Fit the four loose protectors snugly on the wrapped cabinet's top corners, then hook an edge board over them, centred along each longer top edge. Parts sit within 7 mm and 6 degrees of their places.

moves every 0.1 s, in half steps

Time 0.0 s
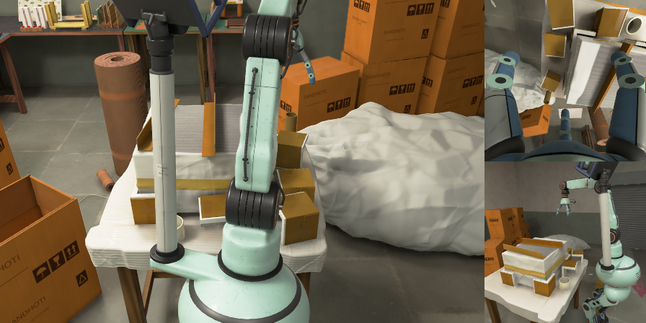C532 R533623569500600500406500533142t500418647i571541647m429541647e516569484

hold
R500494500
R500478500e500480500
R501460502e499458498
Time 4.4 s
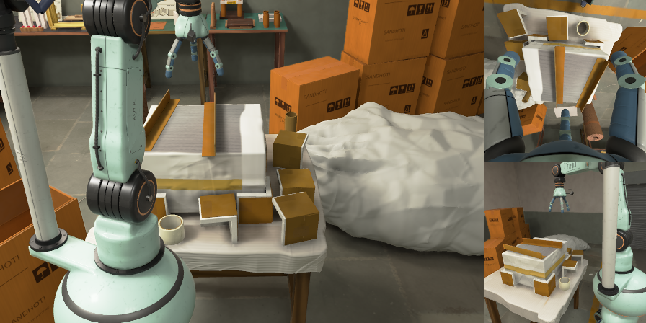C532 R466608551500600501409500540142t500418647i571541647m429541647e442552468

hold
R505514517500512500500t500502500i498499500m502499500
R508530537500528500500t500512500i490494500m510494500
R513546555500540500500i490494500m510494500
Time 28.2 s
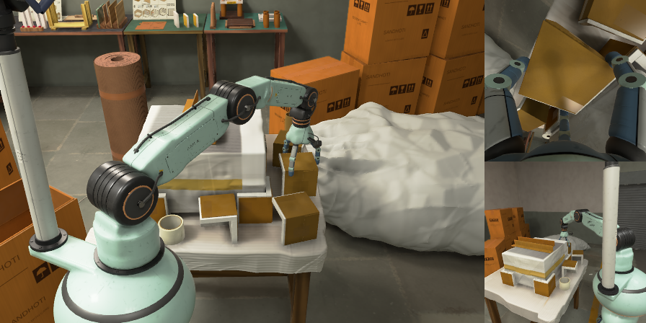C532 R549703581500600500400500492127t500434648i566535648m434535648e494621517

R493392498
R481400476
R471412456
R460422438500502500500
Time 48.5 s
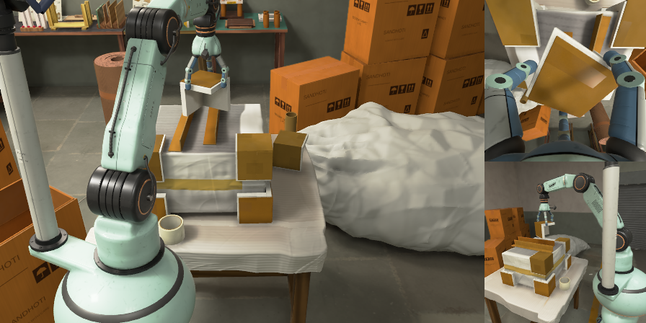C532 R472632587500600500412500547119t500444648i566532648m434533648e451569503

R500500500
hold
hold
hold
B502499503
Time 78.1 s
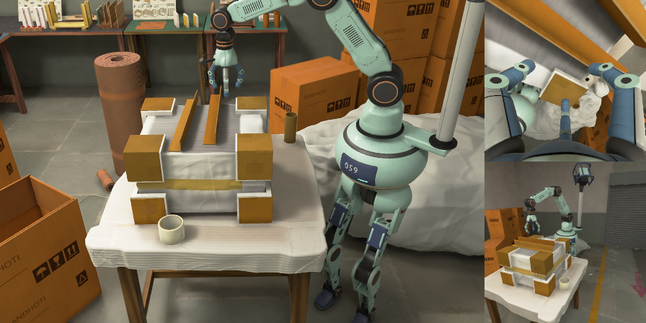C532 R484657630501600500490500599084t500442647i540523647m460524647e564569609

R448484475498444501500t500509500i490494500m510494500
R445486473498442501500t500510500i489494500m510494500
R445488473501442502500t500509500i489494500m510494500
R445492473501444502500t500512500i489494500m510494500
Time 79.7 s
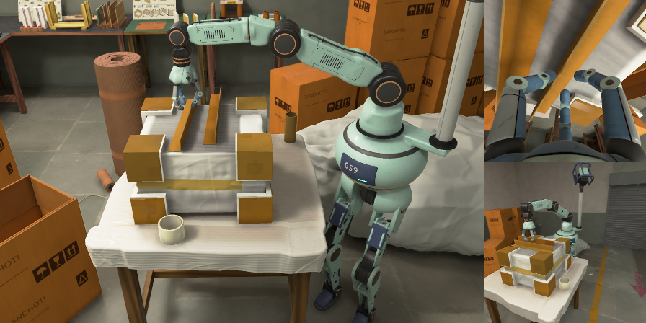C532 R449665611500600500400500502034t500475646i521513647m479512647e535605604

hold
hold
R507524504500498500500t500504500i496497500m504498500
R513546509500496500500
R510548508t500504500i496497500m505497500
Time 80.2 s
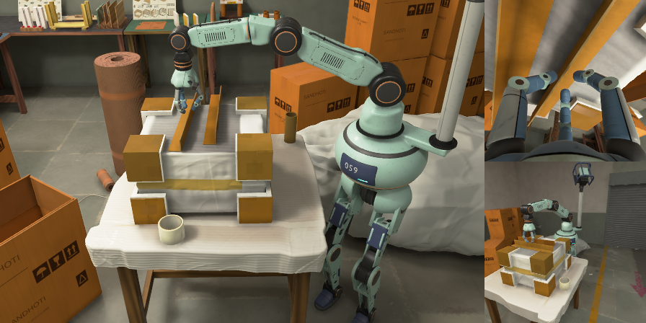C532 R450670612500600500400500501028t500477646i519511647m481511647e536603604

R503538503t500504500i495498500m505497500
R500522500t500504500i495498500m505497500
Rt500504500i495498500m505497500
Rt500504500i495497500m505497500
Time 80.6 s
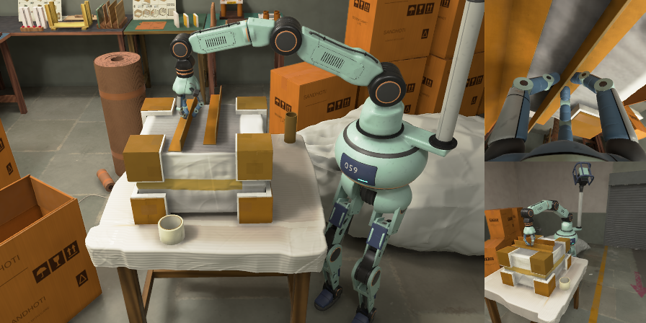C532 R451675612500600500400500501017t500482646i514508647m486508647e536603604

Rt500504500i495497500m505497500
R500500500t500504501i495497500m505497500
Rt500504501i495497500m505497500
Rt500505500i495497500m505497500
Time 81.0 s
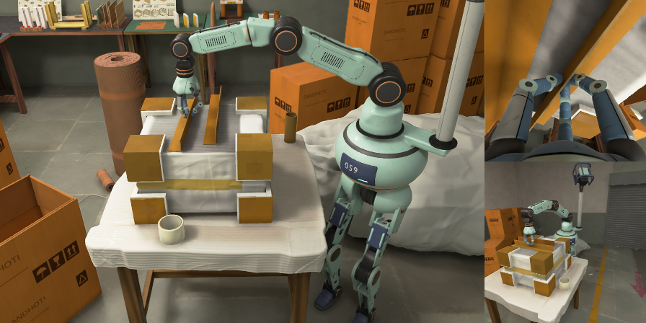C532 R451675612500600500400500501006t500487647i509505647m492505647e536603604

Rt500501499i495497499m505497499
Rt500509495i490494493m511494493
R500496500t500517490i481488485m520488484
R499472498498502501500t500522486i475485478m526485477
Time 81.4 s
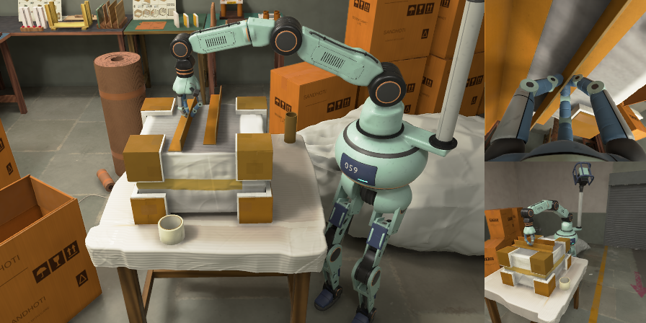C532 R451675612500600500400500501001t500489646i506504646m494503647e536603604

R501442498495508504500t500521488m525486479
R502418493483524507500i476486480
R505406486472538510500
R506398478465546509500
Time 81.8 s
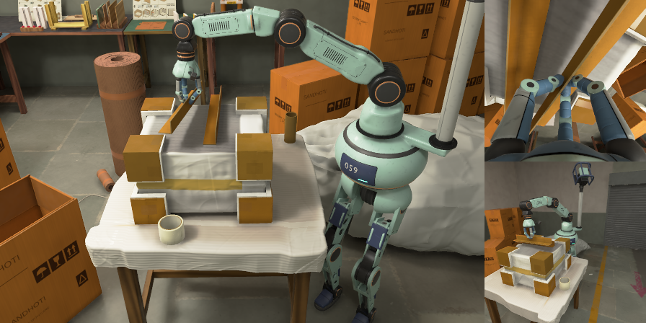C532 R451659610495599489402497518000t500490646i505504646m495503646e540596607

R509400464462546506500t500520488
R511406449461542502500
R514416436460538498500
R514432424459534493500
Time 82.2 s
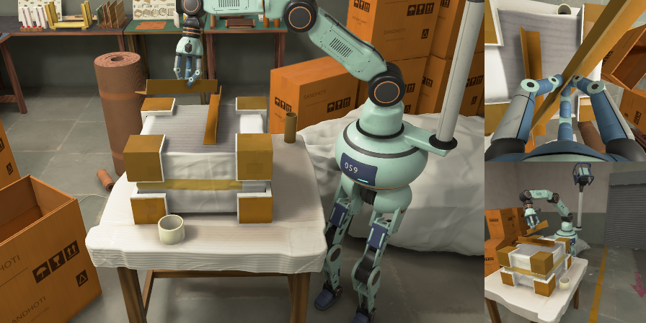C532 R453638598485592464412504548000t500490646i505504646m495503646e548585608

R516446413457530487500
R514468405455526481500
R513490401456524475500
R513516403458522466500
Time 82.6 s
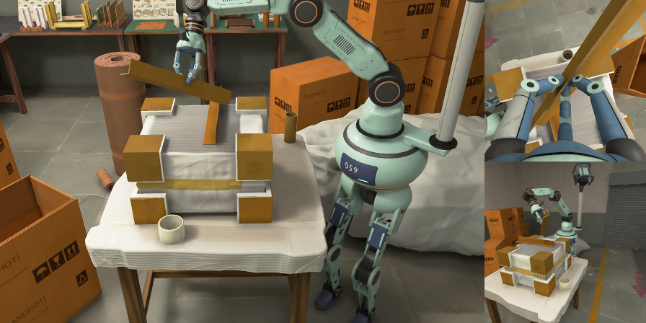C532 R457630577487579440427534559000t500490646i505504646m495503646e551581605

R514536413460520461500
R513554426463520456500
R515564440465522454500
R513570455468522453500
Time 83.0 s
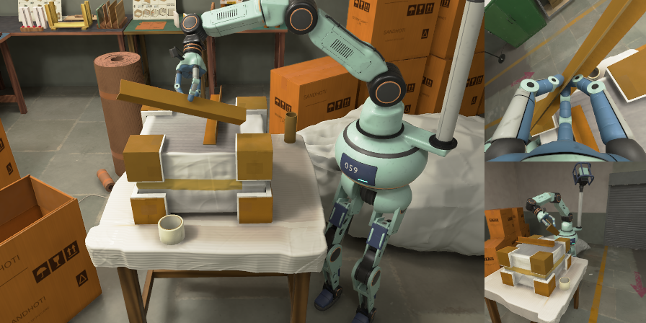C532 R460640560499562421454569555000t500490646i505504646m495503646e546586602

R510574468471522454500
R508578477473524453500
R507578481475522455500
R508584483483514467500
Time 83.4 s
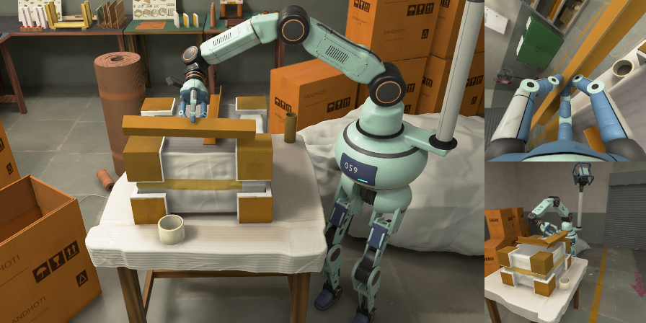C532 R462656554503544410491590544000t500490646i505504646m495503646e540595603

R508586483491506484500
R507568486
R506548490
R503524497
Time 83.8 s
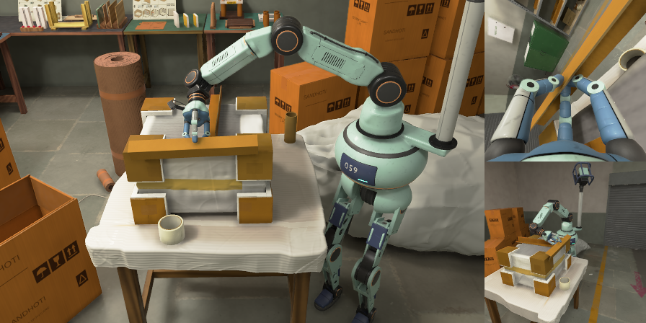C532 R464671551504540408499592540000t500490646i505504646m495503646e536603602

hold
hold
hold
R511510509501502502500
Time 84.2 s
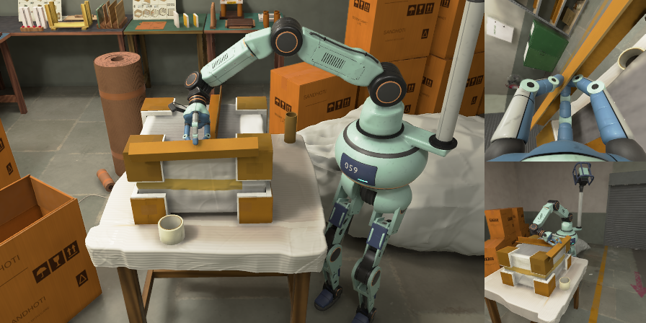C532 R464672551504540409498592540000t500490646i505504646m495503646e536603602

R522522519
R519524524501502502500
R510522522
R503520520
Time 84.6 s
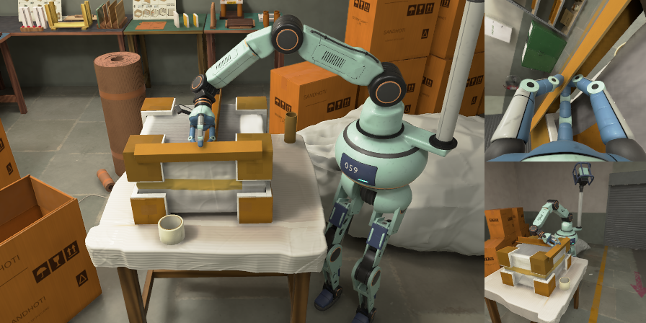C532 R467676556501540409498591540000t500490646i505504646m495503646e537602604

R501518520
R501514520
R500512523
R498510523
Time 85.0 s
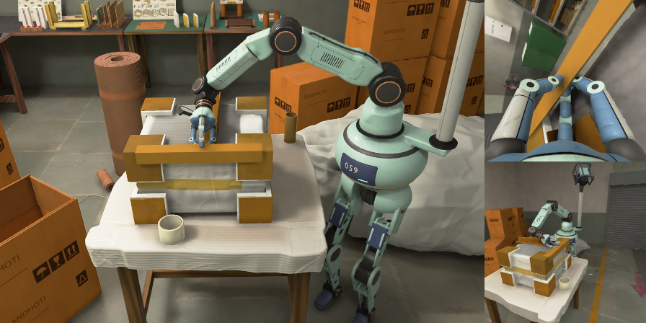C532 R467679559502540408498592540000t500490646i506504646m495504646e536604606

R498510521
R498508517
hold
hold
Rt500519489i479488483m521488482
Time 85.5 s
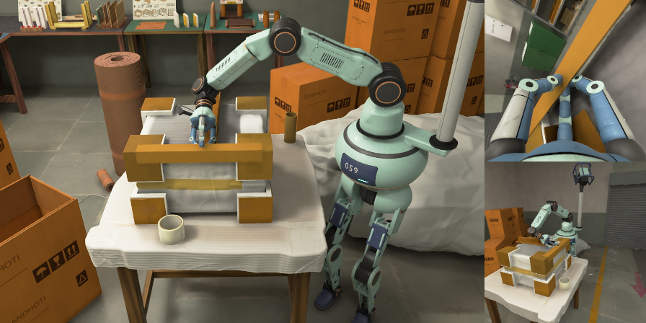C532 R467679560502540408497592540000t500488646i506503646m495502646e536605607

R500504515t500507495i493496493m507496492
R498502515t500493499i510506499m490506499
R498500515t500489500i516510501m484510501
R500496516502500501500t500490500m485510502
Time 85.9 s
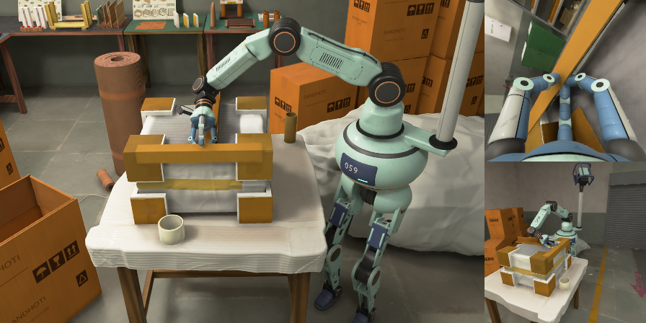C532 R467680562502540409498591540014t500481646i512506645m488505645e536605608

R500496516504500501500m487509502
R499496521506500500500t500498500i506505501m491507501
R500490529510500499500i504504501m493507501
R498476532519500501500i502502500
